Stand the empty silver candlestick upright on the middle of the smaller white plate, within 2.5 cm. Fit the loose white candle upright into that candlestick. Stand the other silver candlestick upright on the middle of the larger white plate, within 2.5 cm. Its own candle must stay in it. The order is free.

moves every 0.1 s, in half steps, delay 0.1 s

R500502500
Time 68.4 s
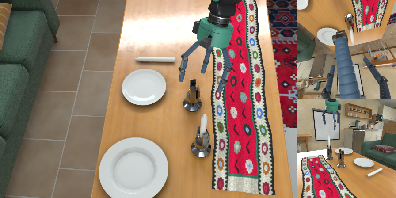C557 R526728411475586455592536518128e612563412

R503506496504496501500
R503510492510488503500
R506516485519478507500
R509522479529470508496
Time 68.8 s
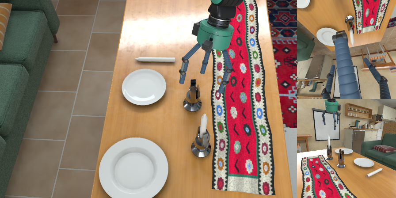C557 R526730410476587458589537526128e612562411

R510524473535460509500
R510526471539454509500
R512528469539450509500
R512526467537448511496
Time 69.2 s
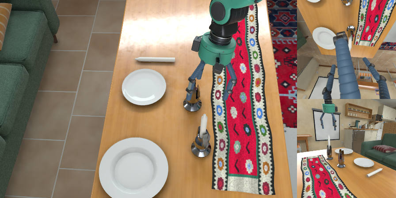C557 R529735404481595476573530561124e612560401

R512526467535448511500
R514526468535446511500
R510522467533446512500
R512520467528446514496
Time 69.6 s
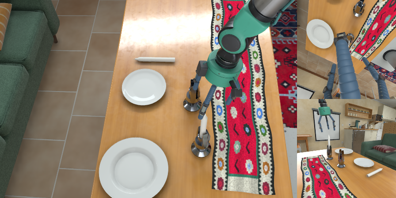C557 R531740397479598494538514591120e611560391

R514520468526444516500
R514520470526444518500
R514518472524446519500
R514518472521448521500
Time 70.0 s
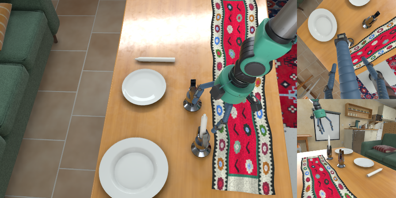C557 R534744390468595503495496600116e612560384

R516522474521450521495
R515532478524448519500
R518548486528446518500
R519560494530446516500
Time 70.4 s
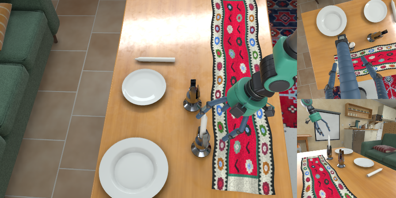C557 R537750384453588503458475587111e614564380

R518574500531446512495
R519588509533448508500
R522600515535450507500
R521608521536450503500
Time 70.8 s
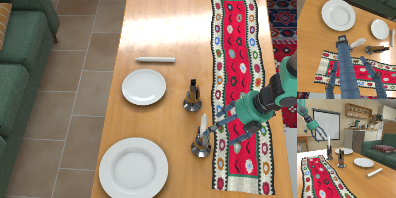C557 R541767385445583503431453554106e605578381

R521608527534456501497
R519598527528464500500
R515580522523474497500
R510556517516484498500
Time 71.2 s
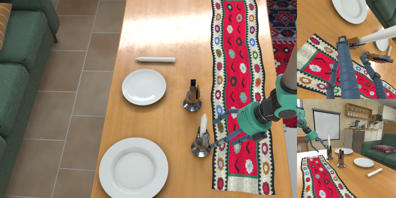C557 R545788390444583504419444517103e594599385

R507534509510490499500
hold
hold
hold
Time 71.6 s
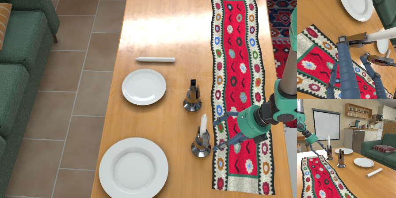C557 R546794391444583506418444508103e590606387

hold
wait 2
R500504502
hold
hold
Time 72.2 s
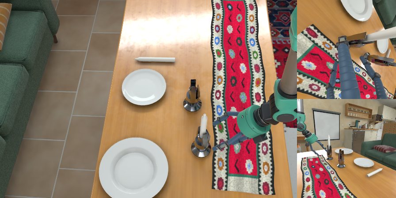C557 R546794392444583506418444509103e590606387

hold
R484510502
R465520503
R451526506
R447526507
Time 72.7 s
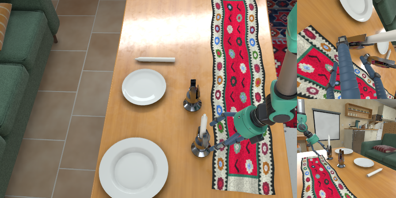C557 R543796392444583506418444509103e589609387

R455522506
R465516503
R482510502
hold
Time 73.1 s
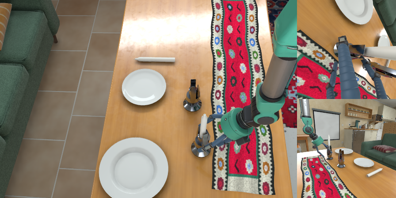C557 R533801393444583506418444509103e585613388

hold
R500502500500500500460
R500502500500500500460
R500502500500500500460
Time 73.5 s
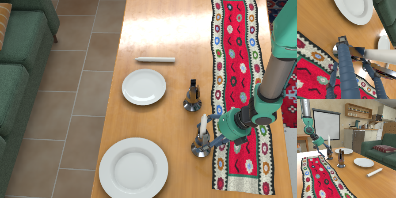C557 R532801393444583506418444509103e585614388

hold
R500502500500500500460
R502502500500500500469
hold
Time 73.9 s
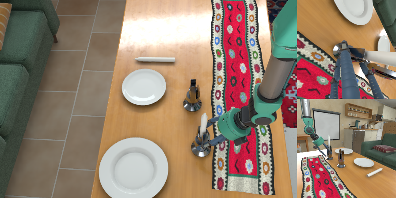C557 R532801393444583506418444508071e585614387

hold
hold
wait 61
R500486500
R496466497
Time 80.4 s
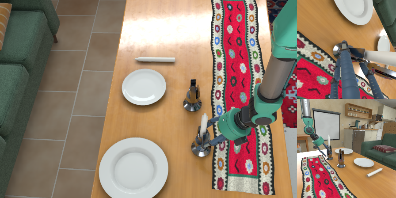C557 R532801393444583506418444508070e585614387

R475444493
R453438488500498500500
R428450480500494500500
R409466474500494500500
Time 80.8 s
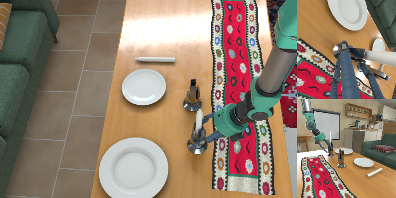C557 R525790391445583506417444508070e587605386

R397482470500494502500
R397490468500494502500
R401494469500494502500
R405492469500494502500
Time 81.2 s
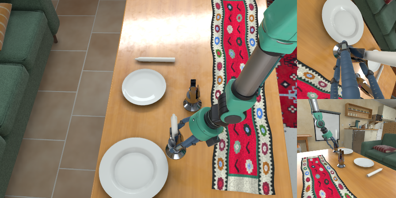C557 R503787385445583503417445504070e583604381

R406492467500494502500
R402496465500494502500
R402500465500494502500
R406504467
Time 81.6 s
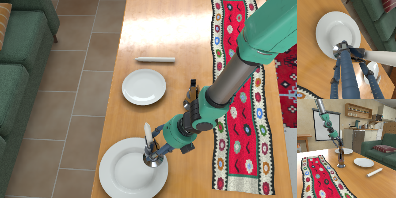C557 R482786378445584501416445500070e577609377

R419518471499496504500
R440532480
R469536490
R489530494
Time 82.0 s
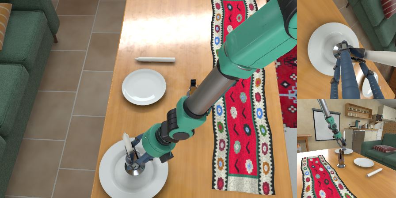C557 R465791372445583499417445499070e570618374

R500516498
hold
hold
R500500502
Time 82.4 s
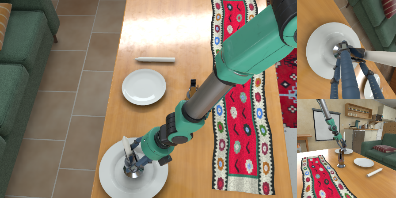C557 R465794372444583499417444499070e568623374

hold
hold
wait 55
R502508500
R502516500
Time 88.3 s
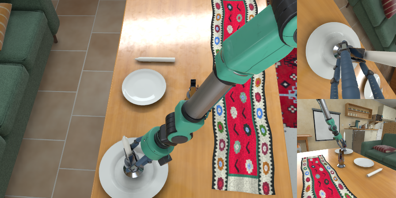C557 R465795372444583499417444499070e568623374

R500520500
R500516500
R500512500
R502510500
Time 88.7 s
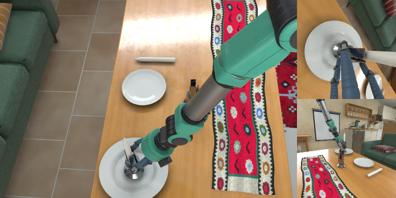C557 R465799372444583499417444499070e567626374

hold
hold
hold
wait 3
R502504498
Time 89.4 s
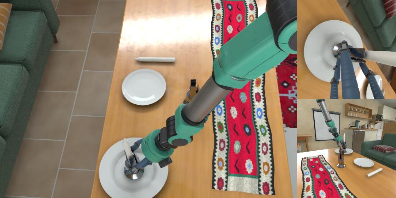C557 R465799372443583499418443498070e567627374

Re512502504
hold
hold
hold
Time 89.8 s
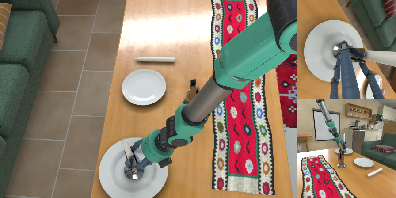C557 R465800372444583500417444498070e568627374

hold
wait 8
R502504500498500498529
hold
hold
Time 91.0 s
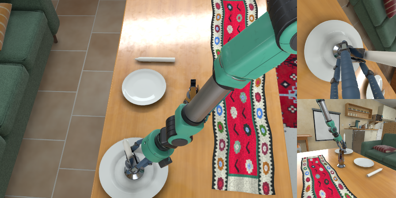C557 R465799372444583499417444498070e568627374

hold
hold
hold
hold
hold
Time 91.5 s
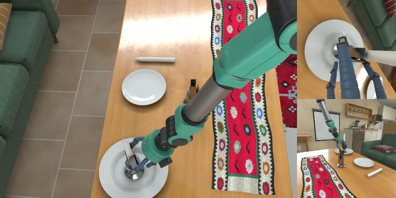C557 R465800372444583499417444499100e568628374

R516494500
R536486503
R561478512500502502500
R578480522
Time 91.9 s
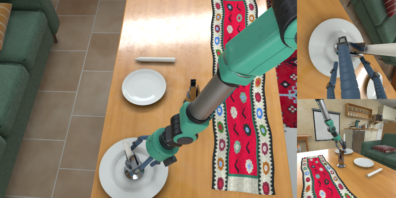C557 R471797373444583499417444499100e569625374

R589484540502506500500
R591490557502510500500
R594500569502512500500
R593506577504514501500
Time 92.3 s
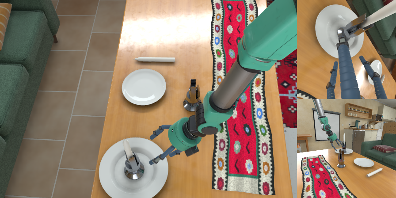C557 R490794382443582503418443503100e576615378

R594508579504514501500e531480536
R597508577502516498500e535482539
R599508574502516498500
R601506572502516500500
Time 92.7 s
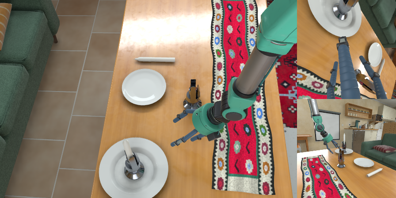C557 R511795399444582510419443511100e583611387

R601506572502516500500
R599506574500516498503
R588506584500518498500
R570502596500520500500
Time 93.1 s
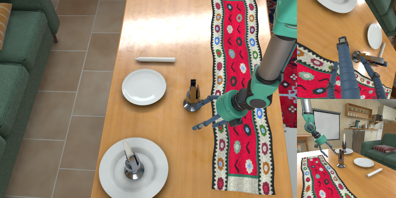C557 R534795415446582516420443520100e589609398

R541502598500520502500
R510498592500516502503
R493498570500512500500
R488498547500508500500
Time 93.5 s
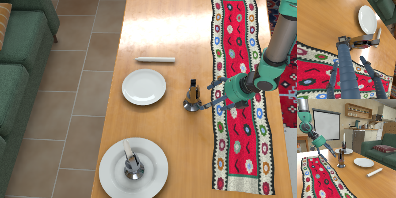C557 R541795435447582521424443531103e595609412

R493502521
R497502508
hold
hold
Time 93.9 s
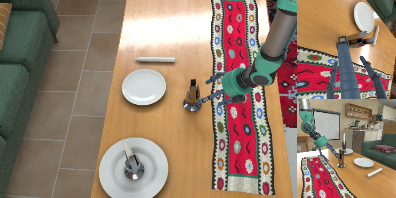C557 R540795439447582522425443533103e595609415

hold
hold
R485510506
R466518514
R453524518
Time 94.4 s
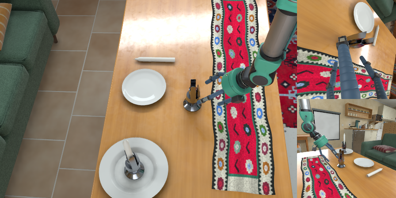C557 R539795440447582523425443533103e595609415

R451524520
R459522519
R468518516
R483510508
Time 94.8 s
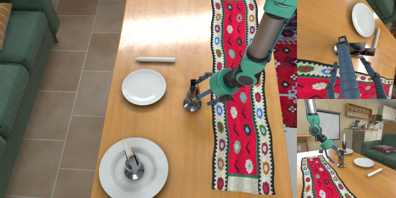C557 R529800444447582523425443533103e591615417

hold
hold
R500502500500500500460
R498502500500500500460
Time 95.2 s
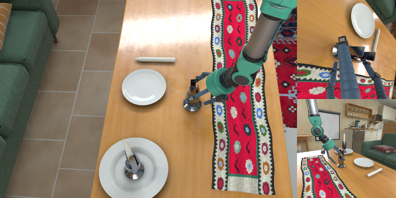C557 R527801445447582523425443533103e590617418

R500502500500500500460
R500502500
hold
R500502500500500502460
